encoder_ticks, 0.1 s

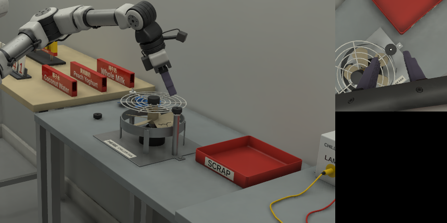R joints -8 111 75 100 85 84 -48, 625 -410 212, 28 -30 -91, -75 -66 -1, 46. Torso joints 544. Camera -665 -1216 667, 80 50 -33, 55 -84 5
1962,3306,2903,3186,3018,3008,1503,46,544

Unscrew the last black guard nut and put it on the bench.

1989,3301,2917,3141,2993,3037,1620,46,544
